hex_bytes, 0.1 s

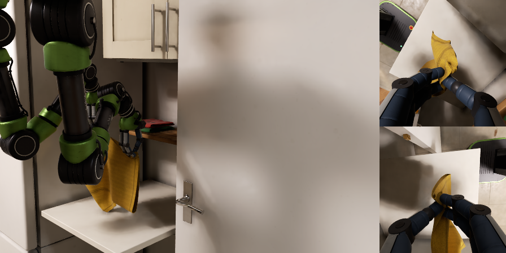R -203 330 1328, 5 100 5, -67 7 -74, 0, tips 0 -8 146, 12 4 147, -12 5 147. L -369 257 1478, 5 100 5, 19 -6 98, 0, tips 0 7 145, 12 -6 147, -12 -5 146. Camera 1492, 0 17 99, 100 -2 0

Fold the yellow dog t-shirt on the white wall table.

8017AA869826807800FFF8008008008008008008008008007D684E8657E07F3800FFF800800800800800800800800800
